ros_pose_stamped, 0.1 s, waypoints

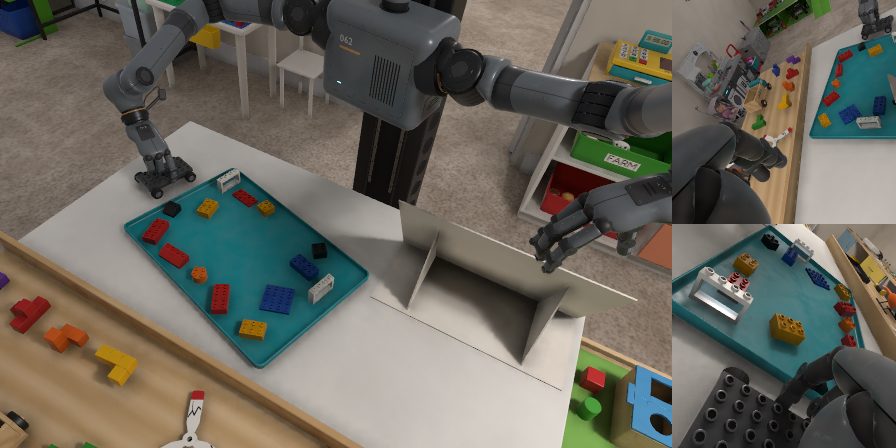R 495 -356 795, 2 1 -100, 27 96 2, 38, tips 17 10 124, 27 83 125, 6 45 64, -14 43 56. L 461 560 1161, 0 0 -100, -62 78 0, 96, tips 17 13 122, 29 -106 123, 6 -107 125, -18 -107 121. Base. Camera 1008 502 1607, -59 -36 -72, -59 80 8
right_pose: {position: {x: 0.4949, y: -0.3560, z: 0.7951}, orientation: {x: 0.137, y: 0.991, z: 0.007, w: 0.007}}
right_gripper: {position: 0.0375}
right_thumb: {thumb_x: 0.0167, thumb_y: 0.0099, thumb_z: 0.1235}
right_index: {index_x: 0.0268, index_y: 0.0829, index_z: 0.1250}
right_middle: {middle_x: 0.0056, middle_y: 0.0450, middle_z: 0.0636}
right_ring: {ring_x: -0.0136, ring_y: 0.0428, ring_z: 0.0565}
left_pose: {position: {x: 0.4612, y: 0.5597, z: 1.1615}, orientation: {x: 0.330, y: -0.944, z: 0.000, w: 0.002}}
left_gripper: {position: 0.0960}
left_thumb: {thumb_x: 0.0169, thumb_y: 0.0127, thumb_z: 0.1220}
left_index: {index_x: 0.0291, index_y: -0.1060, index_z: 0.1235}
left_middle: {middle_x: 0.0056, middle_y: -0.1069, middle_z: 0.1246}
left_ring: {ring_x: -0.0180, ring_y: -0.1070, ring_z: 0.1210}
base: {forward: 0.0000, left: 0.0000, turn_left: 0.000}

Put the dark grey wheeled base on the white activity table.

right_pose: {position: {x: 0.4949, y: -0.3560, z: 0.7950}, orientation: {x: 0.137, y: 0.991, z: 0.007, w: 0.006}}
right_gripper: {position: 0.0243}
right_thumb: {thumb_x: 0.0167, thumb_y: 0.0088, thumb_z: 0.1235}
right_index: {index_x: 0.0268, index_y: 0.0840, index_z: 0.1250}
right_middle: {middle_x: 0.0056, middle_y: 0.0445, middle_z: 0.0642}
right_ring: {ring_x: -0.0134, ring_y: 0.0420, ring_z: 0.0571}
left_pose: {position: {x: 0.4618, y: 0.5596, z: 1.1612}, orientation: {x: 0.330, y: -0.944, z: -0.002, w: 0.004}}
base: {forward: -0.0001, left: 0.0000, turn_left: 0.001}
